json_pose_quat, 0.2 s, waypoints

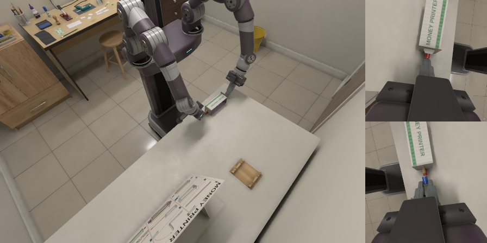R 436 -114 40, 0 50 -87, 100 0 0, 12. L 436 107 38, 0 -51 -86, -100 0 1, 0. Base. Camera 832 -545 863, -44 33 -83, 67 74 -6
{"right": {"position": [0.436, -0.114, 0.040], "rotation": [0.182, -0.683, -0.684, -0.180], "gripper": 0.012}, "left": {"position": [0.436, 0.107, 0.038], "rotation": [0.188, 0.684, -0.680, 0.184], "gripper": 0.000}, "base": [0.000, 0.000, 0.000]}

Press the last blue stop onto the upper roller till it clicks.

{"right": {"gripper": 0.000}, "left": {"position": [0.436, 0.108, 0.038]}}
